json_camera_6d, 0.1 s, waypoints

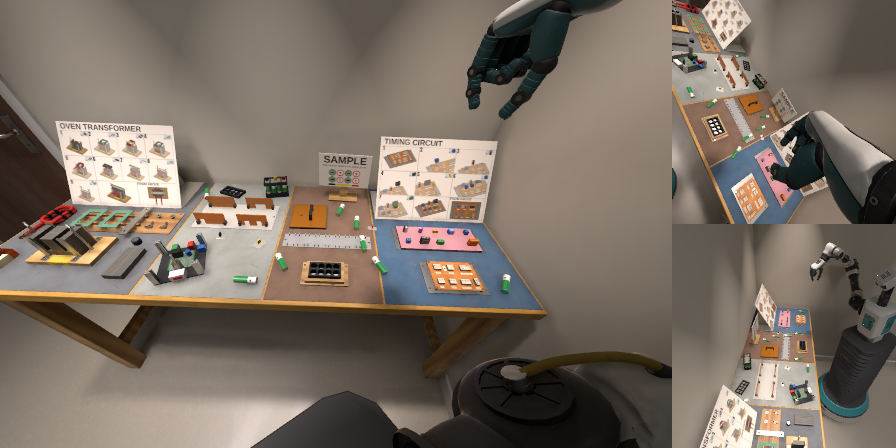R 216 -168 312, -4 74 67, -50 -59 63, 18, tips 15 24 124, 16 70 125, 6 44 75, -10 40 66, -21 39 60. Base. Head -30 38. Camera 566, 3 -74 -67
{"arm": {"position": [0.216, -0.168, 0.312], "rotation": [-0.866, 0.312, -0.391, -0.499, -0.595, 0.631], "gripper": 0.018, "thumb": [0.015, 0.024, 0.124], "index": [0.016, 0.070, 0.125], "middle": [0.006, 0.044, 0.075], "ring": [-0.010, 0.040, 0.066], "little": [-0.021, 0.039, 0.060]}, "base": [0.000, 0.000, 0.000], "head": [-0.523, 0.664]}

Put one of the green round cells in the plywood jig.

{"arm": {"position": [0.212, -0.167, 0.307], "rotation": [-0.866, 0.313, -0.389, -0.498, -0.597, 0.629], "gripper": 0.019, "thumb": [0.015, 0.023, 0.124], "index": [0.015, 0.070, 0.125], "middle": [0.007, 0.044, 0.074], "ring": [-0.010, 0.041, 0.066], "little": [-0.021, 0.039, 0.060]}, "base": [-0.007, -0.027, 0.067], "head": [-0.506, 0.662]}
